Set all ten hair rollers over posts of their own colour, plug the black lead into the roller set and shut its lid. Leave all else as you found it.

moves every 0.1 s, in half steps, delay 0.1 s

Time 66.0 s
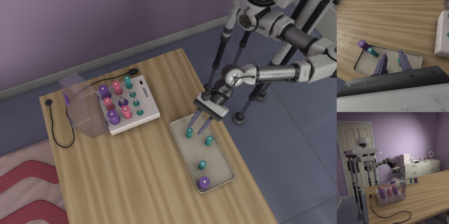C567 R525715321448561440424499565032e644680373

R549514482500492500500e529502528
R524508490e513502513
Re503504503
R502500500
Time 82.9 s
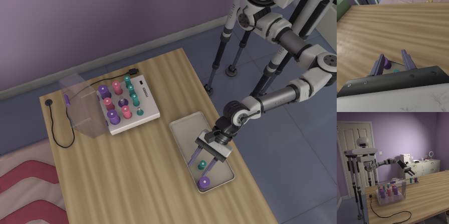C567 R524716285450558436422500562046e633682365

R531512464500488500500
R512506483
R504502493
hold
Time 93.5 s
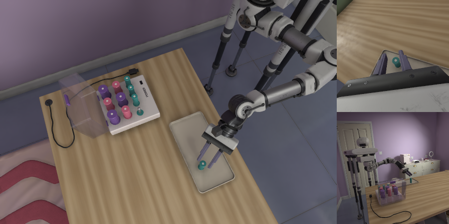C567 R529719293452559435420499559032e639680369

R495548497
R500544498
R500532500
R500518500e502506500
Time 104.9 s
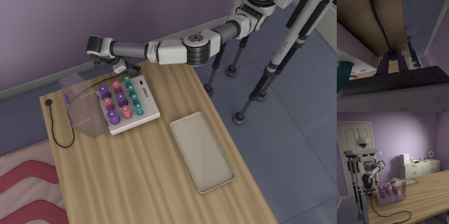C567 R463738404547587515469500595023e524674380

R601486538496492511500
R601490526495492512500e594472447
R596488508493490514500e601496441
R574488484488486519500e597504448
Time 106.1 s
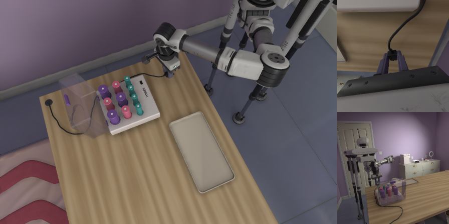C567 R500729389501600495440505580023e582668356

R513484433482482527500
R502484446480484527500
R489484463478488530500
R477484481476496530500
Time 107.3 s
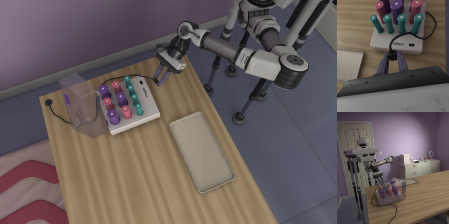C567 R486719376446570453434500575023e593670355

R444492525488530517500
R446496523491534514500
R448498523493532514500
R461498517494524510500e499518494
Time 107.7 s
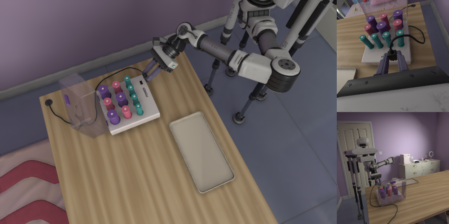C567 R475718381429556457449501586023e589674354

R476498512497516507500e501508498
R489500505499508504500
R496500501500504502500
R498500500
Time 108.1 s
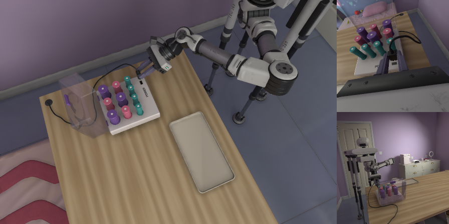C567 R469717384421551465460501592023e589677353

hold
hold
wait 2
R503510497
R507522494498500500500
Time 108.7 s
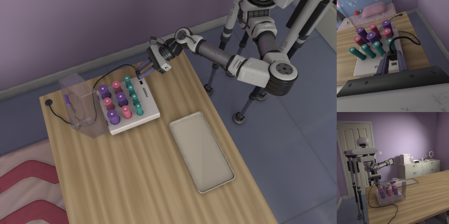C567 R469718384421551466461500592023e589677353

R507524494
R505522495
R501518498
R501518498
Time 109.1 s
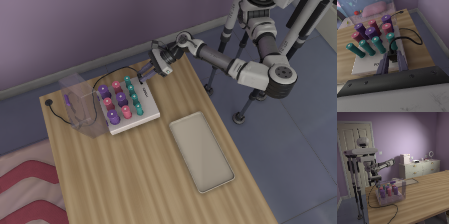C567 R470722383421550465461501592023e590680352

R500516500
R500514500
hold
hold
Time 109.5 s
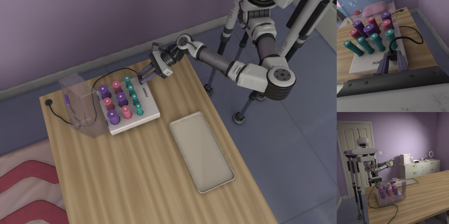C567 R470725383421550465461501592023e590683352

hold
R498508500
R496510501e496500499
R496514499e496504499
R494516499e492506500
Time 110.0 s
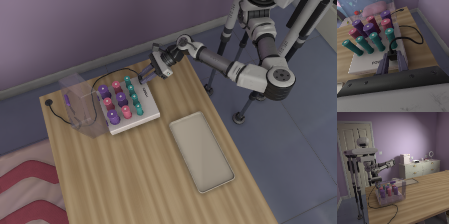C567 R470725383421550465460501592023e590683352

R494518499e492508500
R492518500
hold
hold
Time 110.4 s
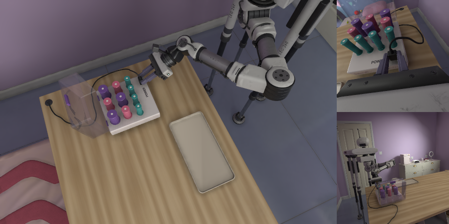C567 R470727383421550465460502592023e590683352

R494508499
R496502501
R499498502
R499494504
hold
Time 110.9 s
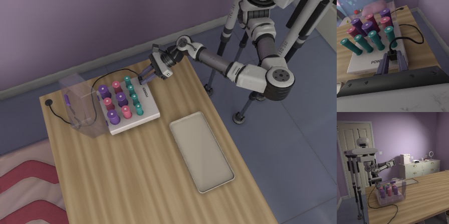C567 R470727382421550465460501592023e590683352

R499492504
hold
hold
R501492504500500502515
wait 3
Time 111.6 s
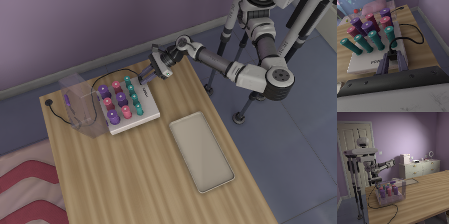C567 R470727382421551465460501592023e590683352

hold
hold
R507498503
R518490508
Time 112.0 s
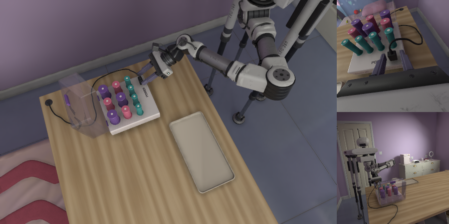C567 R470726383421550465460501592038e590683352

R531466511500500500516
R539436509500500498500e544446512
R528414497501500496500e544424520
R502406481502500491500e528422524
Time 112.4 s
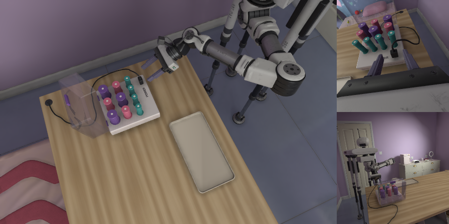C567 R477716385421551465460501592054e596678353

R469410464504500491500e499458513
R445420451504502493500e470490503
R429434445504502493500e454496496
R422446440504500493500e443484501
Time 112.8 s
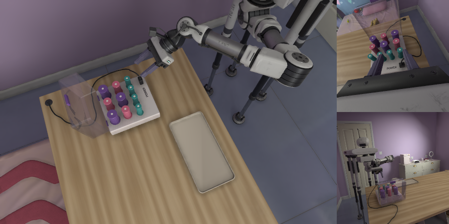C567 R470698377424556467461501592054e597668356

R418452439503500493500
R415454438503500493500
R413458438503500493500
R412462441503500493500
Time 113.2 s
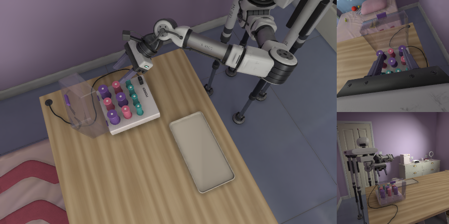C567 R453688364427562469461500592054e583664357

R408470442503500493500
R405476444503500493500
R401482447503500493500
R400488452503500493500
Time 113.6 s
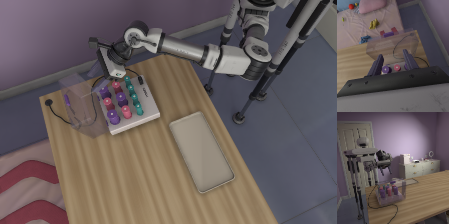C567 R433682352431566472462500592054e564664360

R415494461503498495500
R440500473501498498500
R468502485
R486502493
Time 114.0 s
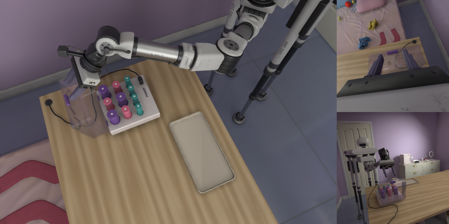C567 R418681345433569473462499592054e545666368

R495500495
R498500499500500498500
hold
hold
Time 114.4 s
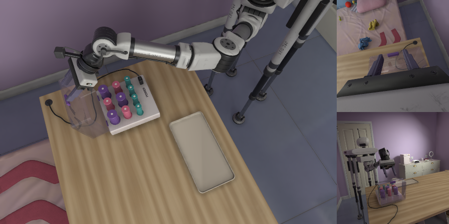C567 R417681344434570473462500592054e542666369

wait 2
R497508497
R492518492
R485530489
R483536490
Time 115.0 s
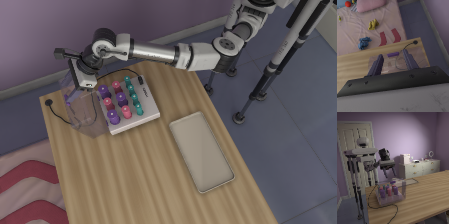C567 R416683343434570473462500592054e541667369

R484534493
R488526495
R495516495
R498508499
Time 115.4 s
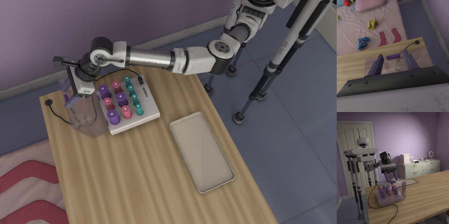C567 R413690341434570473462500592054e539670369

hold
R500500500500500500482
hold
R500502500
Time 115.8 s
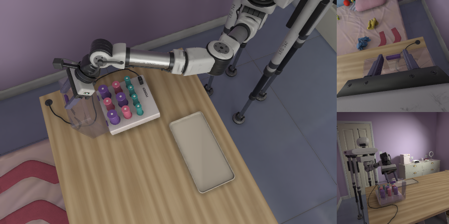C567 R413691341434570473462500592054e539671369

hold
hold
hold
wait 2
R514494505499500502500
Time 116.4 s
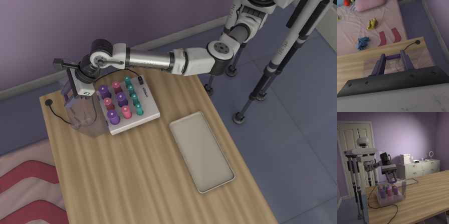C567 R413691341434570473462500592040e539671369

R532488513499500504500
R559480523497500505500
R580480533497500507500
R591488536496500507500
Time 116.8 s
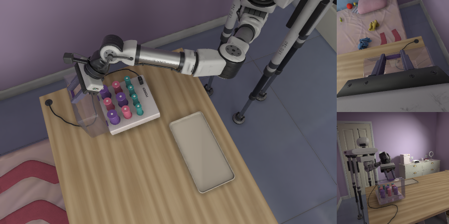C567 R421687345431566471461500592040e547669365

R593498538496500507500
R591510538496500507500
R591520538497500507500
R589532537497500507500
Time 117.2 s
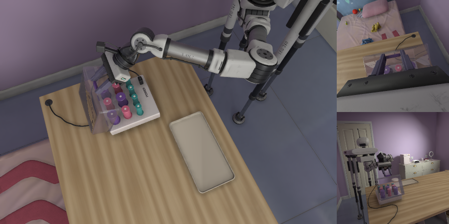C567 R440686353426560469461500592040e569666358

R584542536496500507500
R578554533496500507500
R573562530497502507500
R564570528497502507500
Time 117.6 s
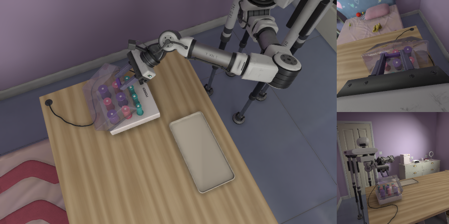C567 R458694360422553467461500592040e588669355

R555574524497500507500
R541568519497500505500
R528560514497502505500
R519548510497502505500
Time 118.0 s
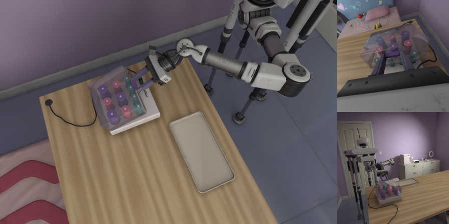C567 R469707365419548466461500592040e600680353

R512540507
R507532504499500502500
R503524503e502516500
R501522504
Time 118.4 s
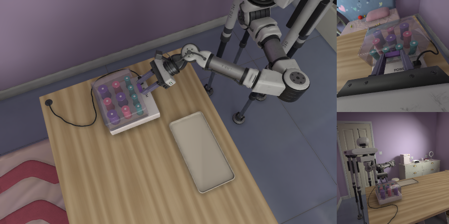C567 R472715366418545466461499592040e604688353

R500518502
R499514502498502500500
hold
hold
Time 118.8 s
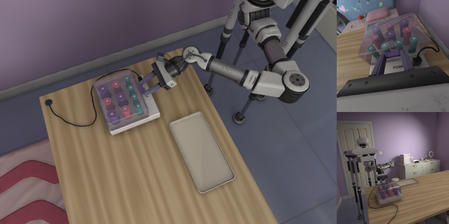C567 R473718367417545465461500592040e605691353

hold
R494502501500500498512
hold
hold
R494502501500502500500
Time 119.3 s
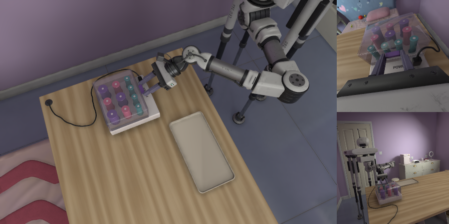C567 R473718367418545465461500592041e605691353

hold
hold
R506494501500500500518
R515484505
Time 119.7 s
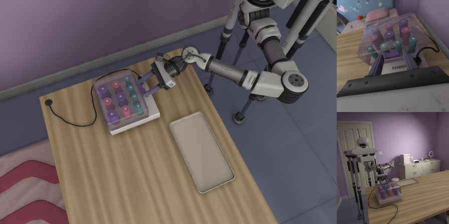C567 R472718367417545466462500592059e604691353

R525462509501500496500
R527434510502500491500e520426514
R523412509503500487500e515404519
R514404505507500484500e506398525
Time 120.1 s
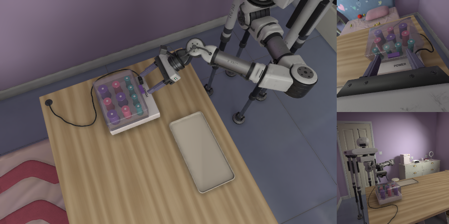C567 R477708369419548466462500592070e608683354

R505416503507500486500e499416523
R501440504506500490500
R502466501503500493500
R500486500
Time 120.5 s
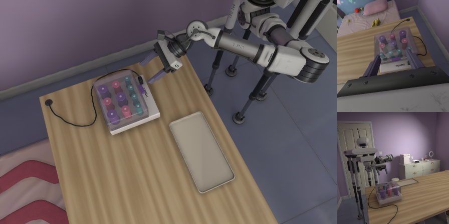C567 R479692369424557469462499592070e609666359

hold
R500500500
hold
hold
hold
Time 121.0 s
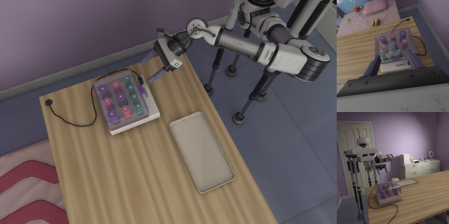C567 R479691369424557469462500592070e608665359

hold
hold
hold
hold
